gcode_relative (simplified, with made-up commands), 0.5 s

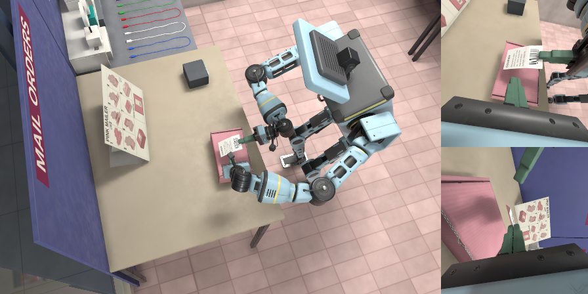R 555 52 177, 93 -12 -34, 34 -4 94, 0. L 630 138 191, -7 -70 -71, -99 11 0, 0. Base. Camera 901 709 1682, -15 -40 -91, -95 30 3

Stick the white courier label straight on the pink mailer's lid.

T1 G91 G1 X-5.0 Y-1.7 Z-44.3 A0.0 B0.0 C0.4 S0.1
T2 G91 G1 X-0.5 Y-3.7 Z-2.1
